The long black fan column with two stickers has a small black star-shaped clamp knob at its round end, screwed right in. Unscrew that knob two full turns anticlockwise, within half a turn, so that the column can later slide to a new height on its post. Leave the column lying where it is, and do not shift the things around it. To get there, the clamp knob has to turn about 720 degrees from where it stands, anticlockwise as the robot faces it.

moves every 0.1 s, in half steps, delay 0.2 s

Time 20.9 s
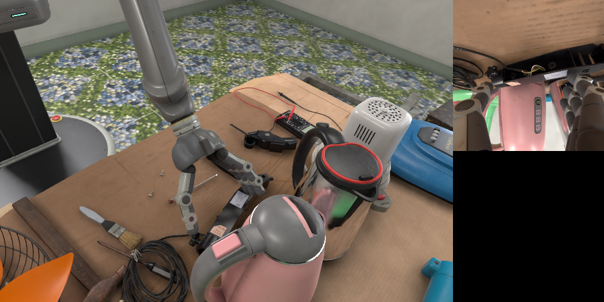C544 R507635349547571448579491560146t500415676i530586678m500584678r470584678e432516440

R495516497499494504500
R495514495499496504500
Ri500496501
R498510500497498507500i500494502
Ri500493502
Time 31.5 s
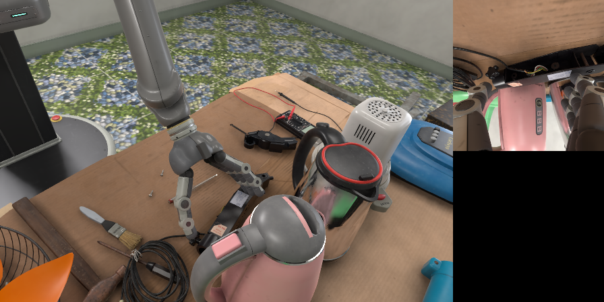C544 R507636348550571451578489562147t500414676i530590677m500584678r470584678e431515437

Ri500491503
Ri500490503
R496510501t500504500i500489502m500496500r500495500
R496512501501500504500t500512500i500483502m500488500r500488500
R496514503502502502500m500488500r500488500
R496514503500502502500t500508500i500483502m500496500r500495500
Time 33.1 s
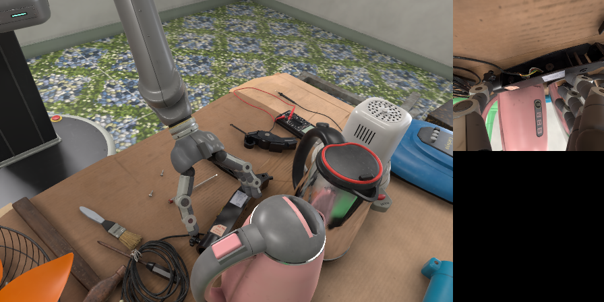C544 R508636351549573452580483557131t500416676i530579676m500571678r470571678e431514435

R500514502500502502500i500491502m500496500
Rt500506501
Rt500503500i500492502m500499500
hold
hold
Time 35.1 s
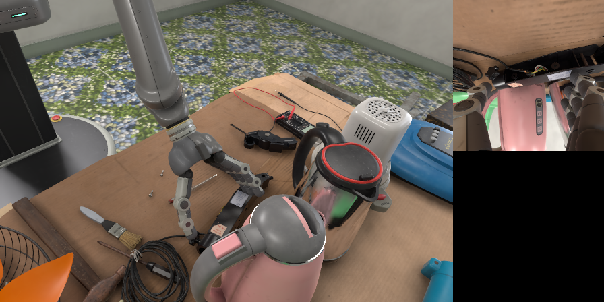C544 R507635348550571451578489562146t500414676i530588677m500584678r470583678e432515437

R496514501501500504500t500512500i500484501m500487500r500488500
R496516503502502502500m500488500r500488500
R496514503500502502500t500509500i500484502m500495500r500496500
R496512503499502504500t500499500i500488503m500497500r500497500
R498512502t500493500i500488503
R499510504497502505500i500488503
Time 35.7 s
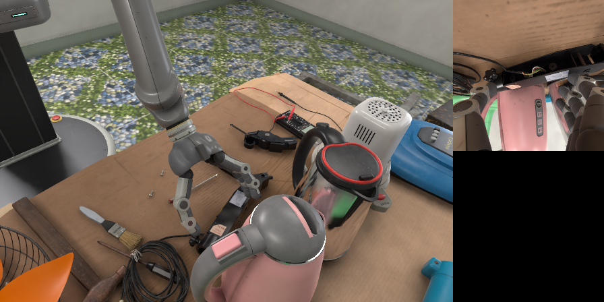C544 R507636349550572452578486561125t500423676i530584675m500572678r470573678e431514435

R499510506497504505500
R499512504499504504500i500489502
R498512502499504504500i500489502
R498514502501504504500t500507501i500494502m500499500r500499500
R499516504502504502500t500510502i500493503m500497501r500497501
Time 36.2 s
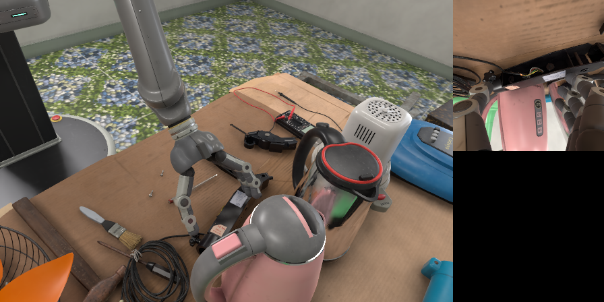C544 R508636350549572451580485558130t500417676i530579676m500570678r470571678e431514437

R498516502502504500500t500513502i500492503m500495501r500495501
hold
R502514500500500502500t500504501i500494502m500498500r500499500
hold
hold
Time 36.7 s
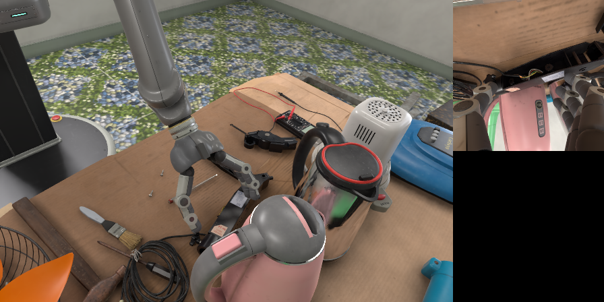C544 R508637351549573452581481555117t500425677i530578677m500566679r470566679e431514435

R503500504491500509500i500494501
R501484504486500514500t500497501i500499502m500506501r500506501
R497472505487500510500t500490501i500503502m500516501r500513501
R491462505t500484499i500508501m500517501r500516500
R478450513t500488499i500513499m500517499r500517499
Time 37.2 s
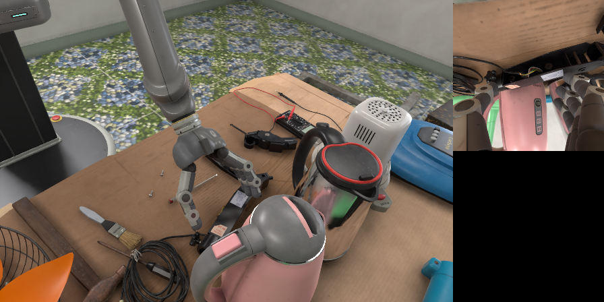C544 R508633352545572448582489556128t500422678i530578679m500573680r470574680e432513441

R463444520t500491498r500511498
R452446528
R446454530500500502500m500502499
R448464528
R453474525
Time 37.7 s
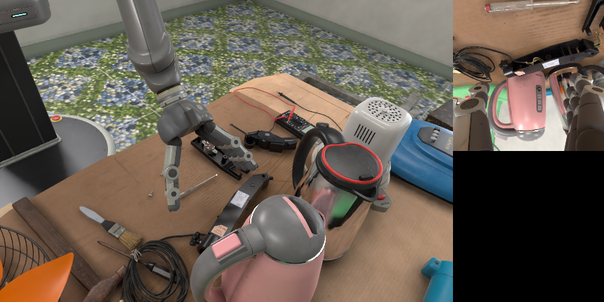C544 R497619357545572447582490556152t500408676i530591678m500590678r470590678e426498450

R465482520
R476490514
R489496506
hold
R500500500
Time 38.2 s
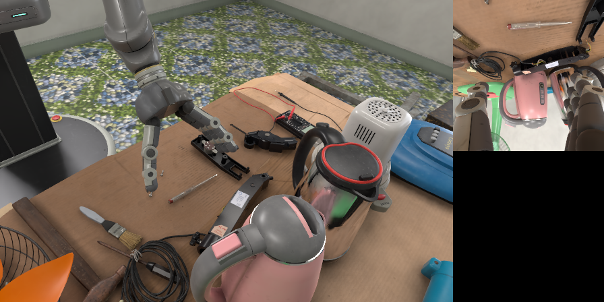C544 R488615362545572448582490556152t500407676i530591678m500591678r470590678e422492455

hold
hold
hold
hold
hold
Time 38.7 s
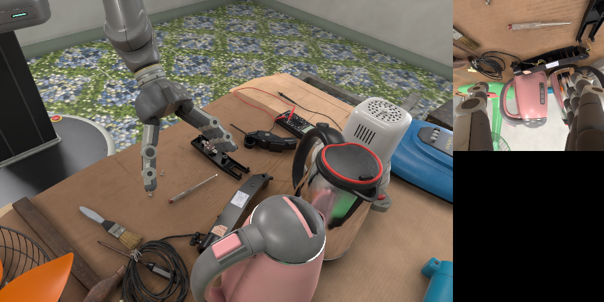C544 R488615362545572447582490556152t500407676i530591678m500591678r470590678e422492455

hold
hold
hold
hold
hold
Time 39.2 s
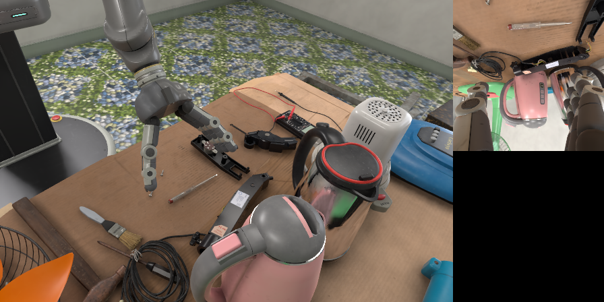C544 R488615362545572447582490556152t500407676i530591678m500591678r470590678e422492455

done
